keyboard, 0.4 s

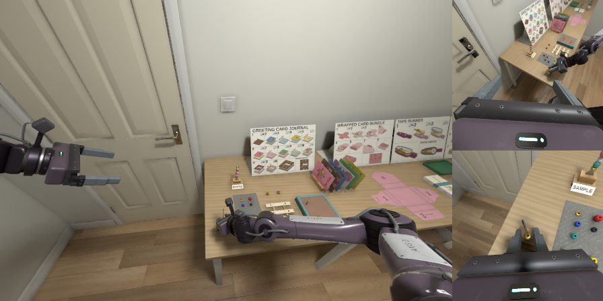R -10 673 338, -34 76 55, 85 0 52, 25. L -335 315 313, 62 62 48, 59 5 -81, 110. Base. Camera 734, 0 63 78, 100 0 0

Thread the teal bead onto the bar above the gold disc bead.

R> d14 r5 s10 e1
